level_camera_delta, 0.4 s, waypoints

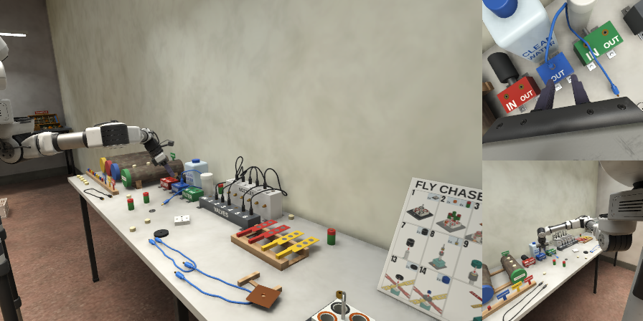R -366 393 1517, 45 88 14, 31 0 -95, 32. Base. Camera 504, -1 22 98, 100 4 0

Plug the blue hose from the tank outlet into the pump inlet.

R519500445481491553500 B500500500
